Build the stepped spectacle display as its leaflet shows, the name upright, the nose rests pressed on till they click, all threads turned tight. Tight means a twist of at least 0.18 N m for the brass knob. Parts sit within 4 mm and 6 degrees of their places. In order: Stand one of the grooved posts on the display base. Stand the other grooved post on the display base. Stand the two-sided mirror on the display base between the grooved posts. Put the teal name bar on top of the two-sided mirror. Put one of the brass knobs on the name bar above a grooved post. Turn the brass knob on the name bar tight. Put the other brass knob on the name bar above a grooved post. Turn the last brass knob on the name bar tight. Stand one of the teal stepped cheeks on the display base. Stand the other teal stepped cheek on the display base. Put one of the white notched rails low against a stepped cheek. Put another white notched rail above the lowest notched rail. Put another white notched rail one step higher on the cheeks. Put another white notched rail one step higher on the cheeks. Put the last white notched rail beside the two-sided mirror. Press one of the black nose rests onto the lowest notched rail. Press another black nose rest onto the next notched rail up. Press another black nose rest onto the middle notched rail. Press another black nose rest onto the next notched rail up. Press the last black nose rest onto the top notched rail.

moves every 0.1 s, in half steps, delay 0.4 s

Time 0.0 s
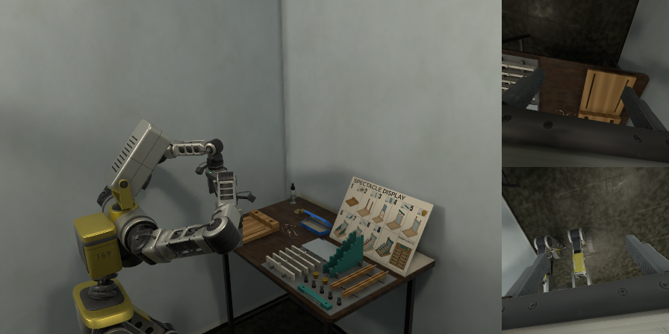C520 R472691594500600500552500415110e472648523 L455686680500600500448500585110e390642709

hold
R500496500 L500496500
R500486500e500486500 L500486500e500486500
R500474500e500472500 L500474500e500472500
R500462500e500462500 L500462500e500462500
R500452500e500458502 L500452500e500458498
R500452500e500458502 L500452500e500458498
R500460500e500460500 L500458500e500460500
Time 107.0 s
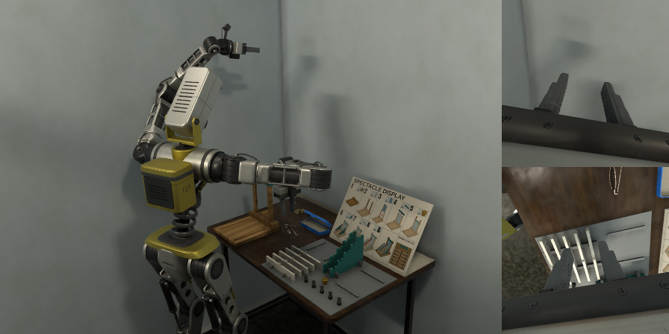C520 R530712677500600500580500561037e551645609 L503545759582517555556500417048e404584734

R541536411500470500500
R541536411500470500500
R541536409500470500500
R541536409500470500500
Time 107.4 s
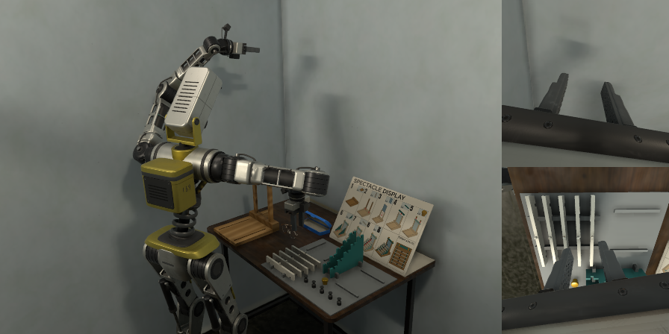C520 R538720657500600500564500577037e544640590 L502545759582517555556500417048e404584734

R541538409498470498500e470480462
R539538412498472498500
R537540418500472500500
R532546426500472500500
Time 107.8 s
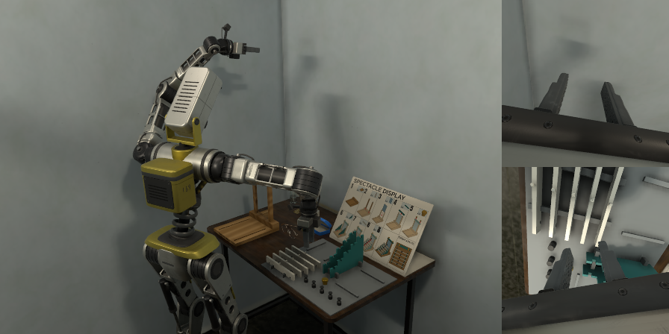C520 R547729637500600500545500589037e536633578 L502545759582517555556500417048e404584734

R521554453500478500500
R511558477500486500500
R504538494500492500500
R500512498
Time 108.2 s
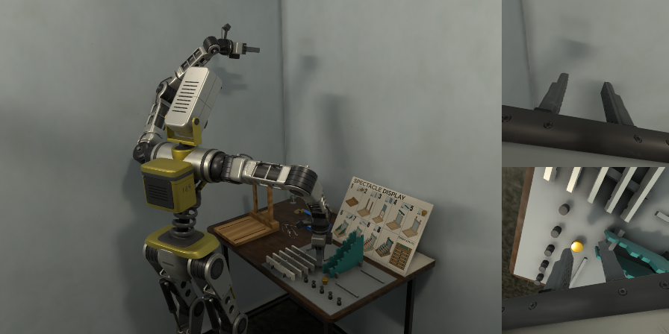C520 R555738618500600500525500597037e533631574 L502545759582517555556500417048e404584734

hold
hold
R502514502
R504528502
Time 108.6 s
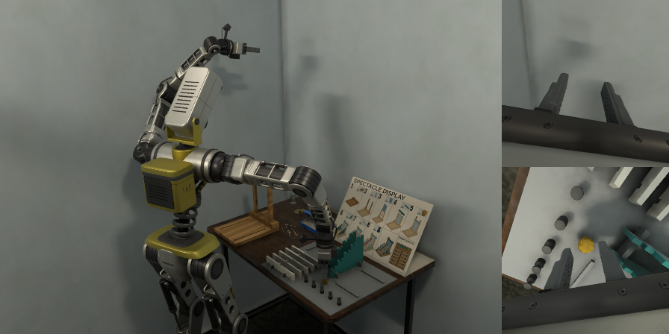C520 R557746615500600500518500598037e536633577 L503545759582517555556500417048e404584734

R502528502
R500522500
R502514498500500498500
R500508500
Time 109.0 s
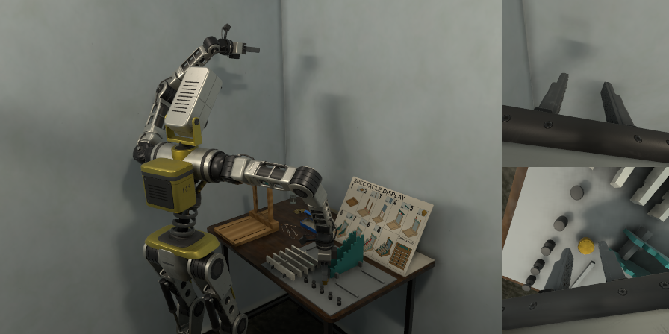C520 R557749615500600500518500598037e537635579 L502545759582517555556500417048e404584734

hold
hold
hold
R500500500500500500463
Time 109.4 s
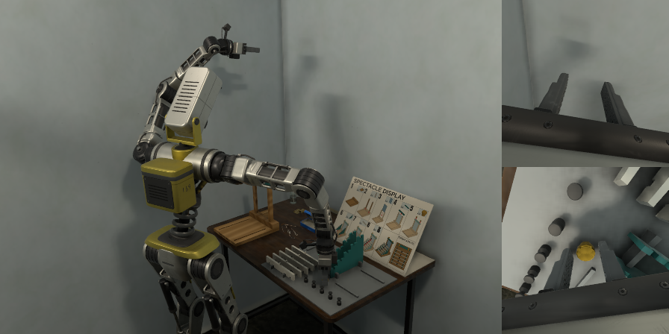C520 R557753615500600500518500598037e539637581 L502545759582517555556500417048e404584734

hold
hold
hold
hold
hold
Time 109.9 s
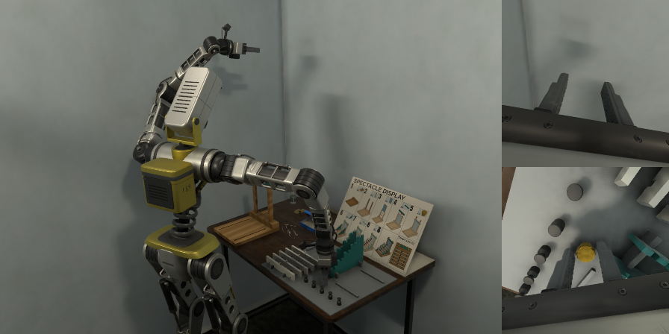C520 R557753615500600500518500598024e539637581 L502545759582517555556500417048e404584734

R500478500
R498456504498496500500
R490442527498484500500
R481434553500472500500
R472440572500466500500
R467450582500464500500
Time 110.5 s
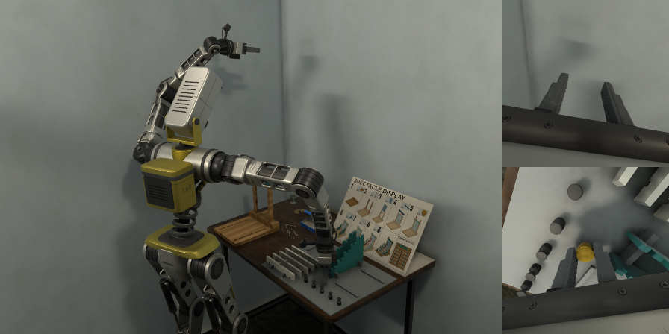C520 R557746616500600499515501599024e537634579 L502545759582517555556500417048e404584734

R465456588500464502500
R465458590500464502500
R463458590500464500500
R463456588500464500500
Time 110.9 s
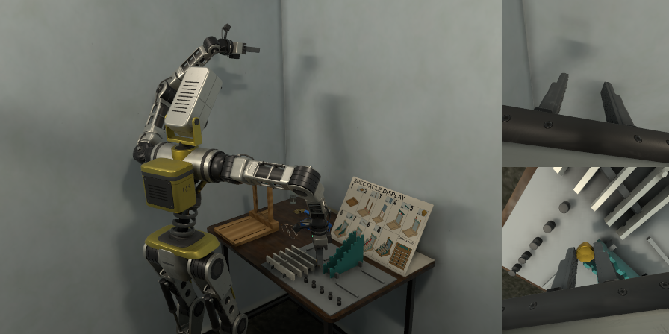C520 R551735631501600500492501600024e536633578 L502545759582517555556500417048e404584734

R465456588500464500500
R465456588500464500500
R463456590500464500500
R463458590500464502500e531516582
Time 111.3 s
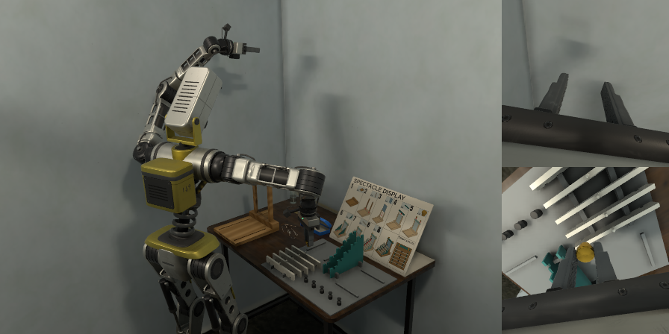C520 R544725650501600499465501594024e542638586 L502545759582517555556500417048e404584734

R465458588500464502500
R467456588500466500500
R463456588500466500500
R463456590502464500500
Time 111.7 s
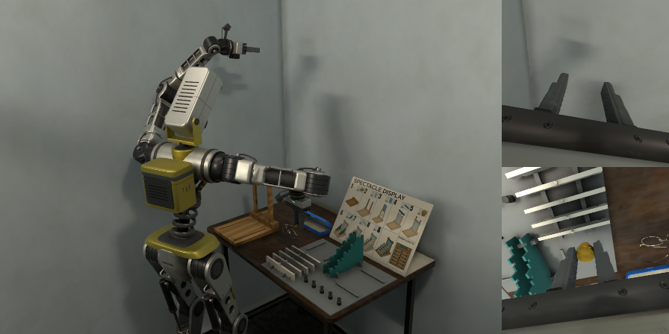C520 R535714673500600500437501578024e549644602 L502545759582517555556500417048e404584734

R465456588500464500500
R465456588500464500500
R465456588502464500500
R465456588502464500500
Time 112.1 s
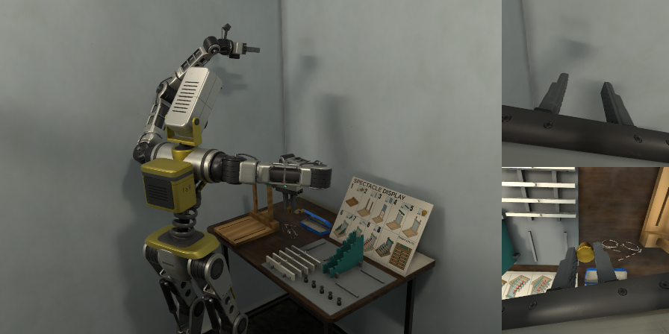C520 R527705693500600500418501558024e553645623 L502545759582517555556500417048e404584734

R465456588500464500500e474476596
R463456590500464500500
R463456588500464500500
R467462584502466500500
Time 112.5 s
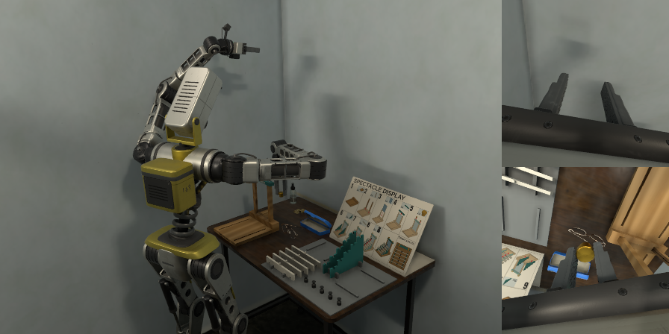C520 R521696710500600500407500536024e550643645 L502545759582517555556500417048e404584734

R474484568502470500500
R481506547502478500500
R491512523502488500500
R498506506
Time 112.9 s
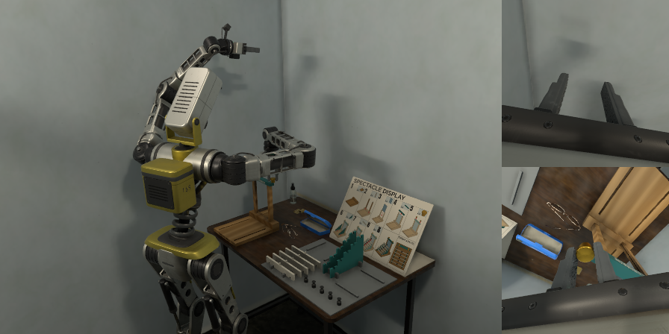C520 R512686732500600500400500506024e542638664 L502545759582517555556500417048e404584734

R502500500500500500500
hold
R500502500
R500508498
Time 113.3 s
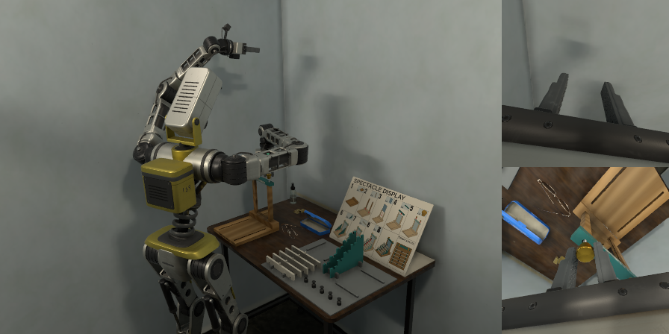C520 R510688736500600500400500498024e538639670 L502545759582517555556500417048e404584734

R500514498
R500514498
R500510500
R502506500
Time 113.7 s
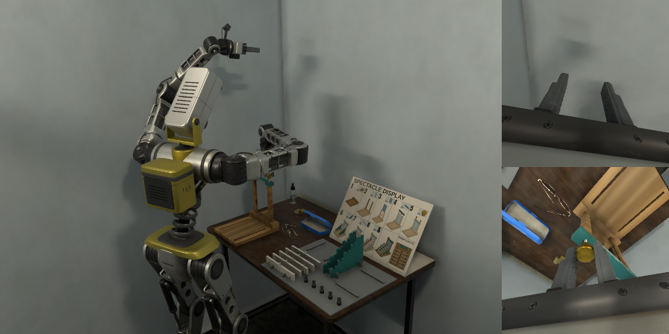C520 R510688736500600500400500498024e538639670 L502545759582517555556500417048e404584734

R500506500
hold
hold
hold
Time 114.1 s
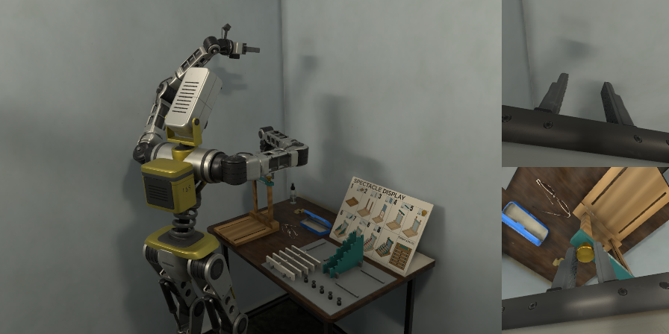C520 R510691736500600500400500498024e538640670 L502545759582517555556500417048e404584734

R500502500500546500500
R500502500500592500500e502500496
R502502500500606500500
R500502500500606500500
R500502500500608500500e502504496
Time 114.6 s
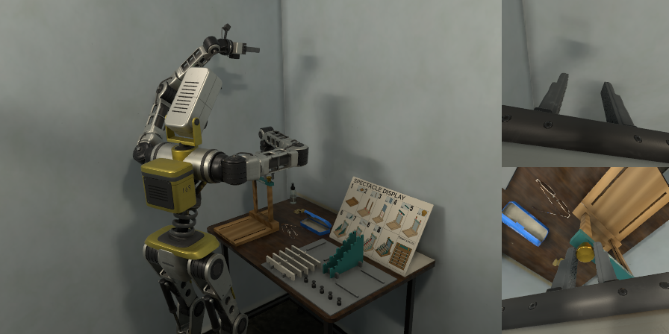C520 R510691736500600500400500503024e538641670 L502545759582517555556500417048e404584734

R500502500500608500500
R500504500500608500500
R500504500502608500500e502500498
R500504500502608500500
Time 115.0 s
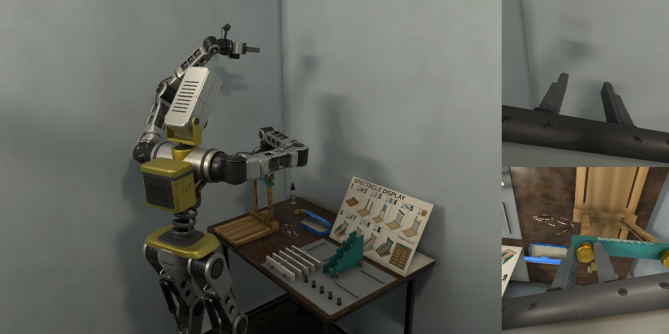C520 R510691736500600500441500581024e538641670 L502545759582517555556500417048e404584734

R502504502502608502500
R502504502502608502500
R500504500500610500500e500502500
R500504500500610500500
